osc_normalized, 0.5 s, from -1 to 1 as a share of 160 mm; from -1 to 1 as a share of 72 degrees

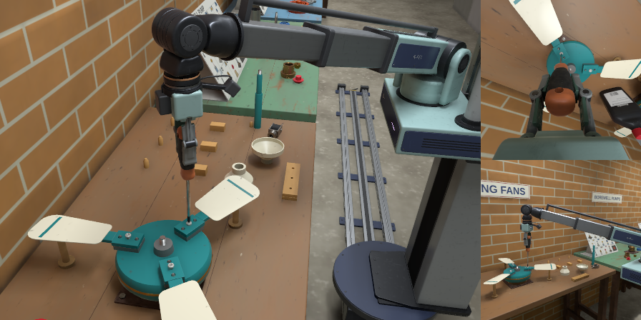R 643 623 1158, 0 0 -100, -51 86 0, 34. Base. Camera 449 1321 1601, 11 -83 -54, -99 -14 2

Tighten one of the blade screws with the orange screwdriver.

[0.019, 0.007, -0.002, -0.001, -0.003, 0.827, 0.47, 0.000, 0.000, 0.000]
